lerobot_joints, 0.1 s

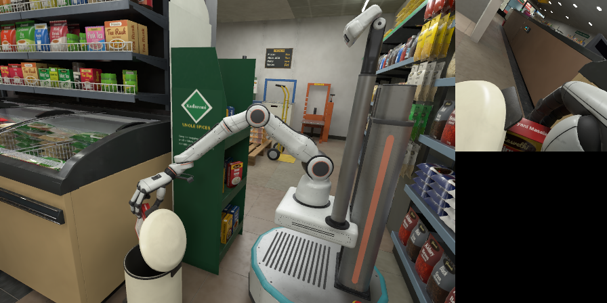R joints -22 48 84 -83 -41 74, 704 427 528, 15 28 -95, 35 88 31, 31, tips 22 40 176, 34 93 177, 9 92 178, -14 61 79, -31 59 72. Torso joints 181. Camera -14 1073 1093, 43 -86 -28, -89 -46 5
{"j1.pos": -21.6, "j2.pos": 47.9, "j3.pos": 83.7, "j4.pos": -82.9, "j5.pos": -41.3, "j6.pos": 73.6, "grip.pos": 23, "thumb_x.pos": 21.7, "thumb_y.pos": 40.1, "thumb_z.pos": 176.1, "index_x.pos": 33.7, "index_y.pos": 92.7, "index_z.pos": 177.4, "middle_x.pos": 8.7, "middle_y.pos": 92.0, "middle_z.pos": 177.9, "ring_x.pos": -14.0, "ring_y.pos": 61.3, "ring_z.pos": 79.2, "little_x.pos": -31.1, "little_y.pos": 59.3, "little_z.pos": 71.9, "t1.pos": 180.9}

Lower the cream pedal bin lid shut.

{"j1.pos": -21.6, "j2.pos": 52.4, "j3.pos": 78.2, "j4.pos": -88.0, "j5.pos": -47.2, "j6.pos": 82.9, "grip.pos": 12, "thumb_x.pos": 25.0, "thumb_y.pos": 67.2, "thumb_z.pos": 168.0, "index_x.pos": 32.1, "index_y.pos": 79.9, "index_z.pos": 173.5, "middle_x.pos": 8.1, "middle_y.pos": 81.1, "middle_z.pos": 174.2, "ring_x.pos": -14.1, "ring_y.pos": 61.7, "ring_z.pos": 78.9, "little_x.pos": -30.4, "little_y.pos": 59.0, "little_z.pos": 72.1, "t1.pos": 180.9}
